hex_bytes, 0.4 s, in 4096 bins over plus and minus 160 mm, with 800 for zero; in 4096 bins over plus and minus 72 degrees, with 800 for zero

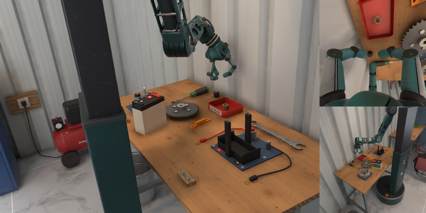R 209 445 1221, 6 99 10, -97 4 24, 29, tips 0 -23 136, 20 11 136, -20 11 136. Base. Camera 573, -4 41 91, 99 11 0

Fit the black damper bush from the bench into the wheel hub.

50192D60487077A989CE0800800800800800800800800800800800800
